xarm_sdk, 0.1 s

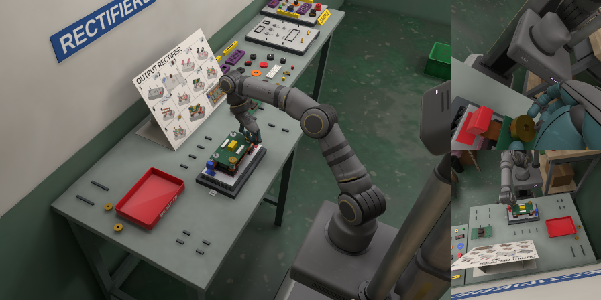R 474 -114 102, 11 -4 -99, -92 37 -11, 20, tips 13 17 91, 14 62 91, 5 36 62. Base. Camera 65 777 1032, 35 -62 -71, -87 -49 0
arm.set_servo_cartesian([474.4, -114.4, 102.4, -173.5, 0.3, -111.8])
arm.set_gripper_position(213)
arm.move_thumb(13.5, 16.5, 90.8)
arm.move_index(13.6, 62.3, 91.1)
arm.move_middle(5.3, 36.4, 61.9)
base.move(0.0, 0.0, 0.0)

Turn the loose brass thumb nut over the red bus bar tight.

arm.set_servo_cartesian([474.0, -113.9, 102.9, -173.3, 0.0, -109.8])
arm.set_gripper_position(214)
arm.move_thumb(13.1, 16.5, 90.9)
arm.move_index(13.3, 62.4, 91.2)
arm.move_middle(5.3, 36.4, 62.0)
base.move(-0.1, 0.0, 0.0)
